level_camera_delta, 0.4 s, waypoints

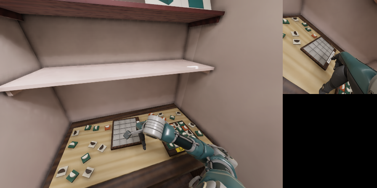R -5 482 343, -2 100 -1, -34 0 94, 72, tips 15 -12 123, 15 106 124, 6 44 75, -10 40 66, -22 39 60. Base. Camera 692, 0 49 87, 100 0 0

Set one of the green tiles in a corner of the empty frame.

R476499492501493500483t500512501i500487501m500499501r500500500l500500500
